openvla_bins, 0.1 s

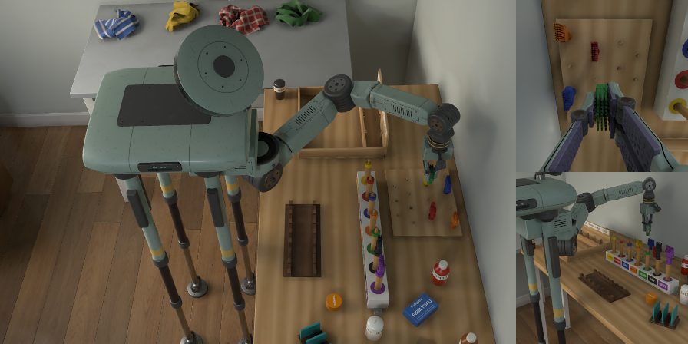R 547 4 1900, 7 63 77, -100 2 8, 13. Base. Camera 1680, -7 -63 -77

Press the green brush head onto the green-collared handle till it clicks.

116 131 114 128 128 127 16 128 128 128
